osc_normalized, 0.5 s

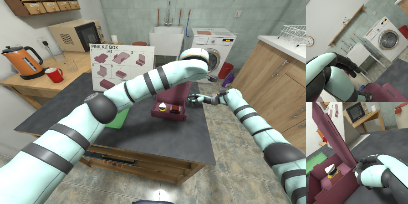R 611 -178 46, -47 81 -34, 88 44 -16, 0, tips 28 66 79, 24 92 102, 4 33 54. L 648 -136 215, 42 -7 -91, -89 15 -42, 43, tips 13 -12 104, 18 -67 105, 3 -68 105. Base. Head 2 31. Camera 210 2 471, 70 4 -71, 4 -100 -1

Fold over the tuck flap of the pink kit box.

[0.000, 0.000, 0.000, 0.000, 0.000, 0.000, 1.00, 0.000, 0.000, 0.000, 0.000, 0.000, 0.000, 0.000, 0.000, 0.000, 0.006, 0.001, -0.122, 0.001, 0.004, 0.113, 0.28, 0.000, -0.045, 0.000, 0.000, 0.054, 0.000, 0.004, 0.054, 0.000, 0.000, 0.000, 0.000, 0.000, 0.000]
